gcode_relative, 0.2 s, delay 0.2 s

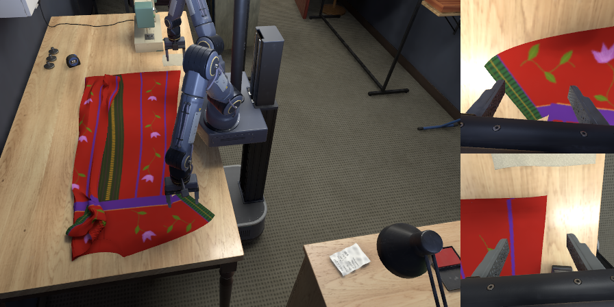R 212 -495 919, 0 -5 -100, -100 0 0, 80. L 269 524 920, -1 5 -100, 100 0 -1, 88. Base. Camera 288 1328 1980, -16 -69 -71, -98 19 4

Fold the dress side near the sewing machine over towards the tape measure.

T1 G91 G1 X1.5 Y-4.8 Z-32.4
T2 G91 G1 X1.8 Y5.9 Z-32.4
